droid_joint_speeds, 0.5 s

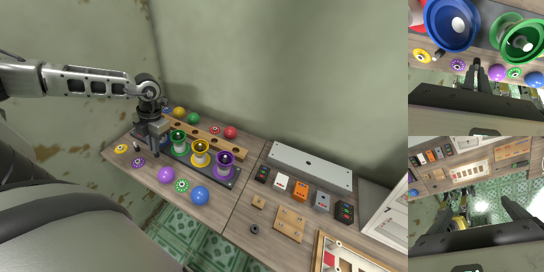R joints 13 124 20 121 -43 98 -143, 265 -305 1211, 0 0 -100, 0 -100 0, 110. L joints 93 81 -112 114 -92 80 -148, 315 379 891, -18 0 -98, 0 -100 0, 9. Torso joints 440. Base. Head 33 46. Camera 108 44 1314, 58 38 -72, 55 -84 0

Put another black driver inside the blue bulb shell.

[0.00, 0.00, 0.00, 0.00, 0.00, 0.00, 0.00, 0.00, 0.40, -0.10, 0.09, -0.33, 0.27, 0.43, -0.24, 0.95, 0.000, 0.000, 0.000, 0.000, 0.00, 0.00]
